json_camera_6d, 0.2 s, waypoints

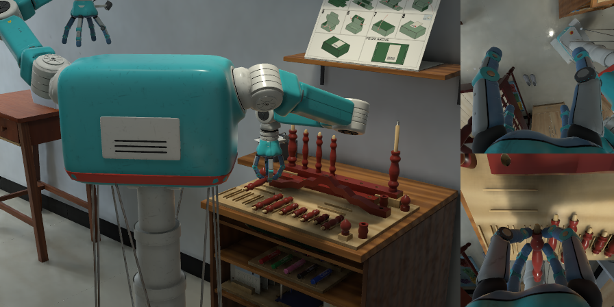R 124 74 1986, 1 96 29, 7 29 -95, 26, tips 0 -19 122, 19 0 122, 0 20 122, -20 0 122. L -462 -362 1986, 1 96 29, 99 2 -11, 126, tips 0 73 123, 73 0 123, 0 -73 123, -73 0 123. Base. Camera 746, -1 -95 -30
{"right": {"position": [0.124, 0.074, 1.986], "rotation": [0.998, -0.028, 0.060, 0.066, 0.292, -0.954], "gripper": 0.026, "thumb": [0.000, -0.019, 0.122], "index": [0.019, 0.000, 0.122], "middle": [0.000, 0.020, 0.122], "ring": [-0.020, 0.000, 0.122]}, "left": {"position": [-0.462, -0.362, 1.986], "rotation": [0.110, -0.294, 0.949, 0.994, 0.025, -0.108], "gripper": 0.126, "thumb": [0.000, 0.073, 0.123], "index": [0.073, 0.000, 0.123], "middle": [0.000, -0.073, 0.123], "ring": [-0.073, 0.000, 0.123]}, "base": [0.000, 0.000, 0.000]}

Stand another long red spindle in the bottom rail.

{"right": {"position": [0.139, 0.061, 1.989], "rotation": [0.996, -0.079, 0.043, 0.067, 0.344, -0.936], "gripper": 0.010, "thumb": [0.000, -0.012, 0.119], "index": [0.007, -0.002, 0.116], "middle": [0.000, 0.009, 0.118], "ring": [-0.008, -0.002, 0.117]}, "left": {"position": [-0.462, -0.362, 1.986], "rotation": [0.110, -0.294, 0.950, 0.994, 0.025, -0.108], "gripper": 0.126, "thumb": [0.000, 0.073, 0.123], "index": [0.073, 0.000, 0.123], "middle": [0.000, -0.073, 0.123], "ring": [-0.073, 0.000, 0.123]}, "base": [0.000, 0.000, 0.000]}
